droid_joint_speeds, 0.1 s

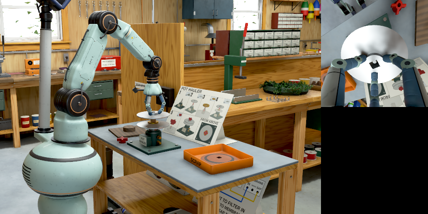R joints -8 17 109 -1 49 -24, 449 66 188, 1 0 -100, 84 54 1, 45, tips 0 -30 146, 26 15 146, -27 16 146. Torso joints 313. Base. Camera -618 -1592 615, 55 81 -20, 83 -56 -1

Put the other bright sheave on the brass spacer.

[0.00, 0.08, 0.06, 0.00, -0.14, 0.00, 0.79, 0.000, 0.000, 0.000, 0.000, 0.000, 0.000, 0.000, 0.000, 0.000, 0.000, 0.000, 0.000, 0.00]
